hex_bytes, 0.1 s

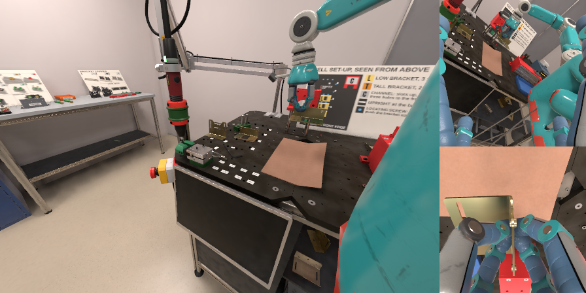R 265 111 483, 16 98 -7, 96 -14 23, 0, tips 0 -6 121, 6 0 122, 0 6 122, -7 0 122. L -343 -60 -4, 70 -1 71, -1 -100 -1, 126, tips 0 73 123, 73 0 123, 0 -73 123, -73 0 123. Base. Head -46 28. Camera 1116, 0 46 89, 100 0 0

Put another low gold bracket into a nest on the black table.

8387B37FE800800800FFF80080080080080080080080080080080080D800800800800800800000800800800800800800800800800800800800811800800800800
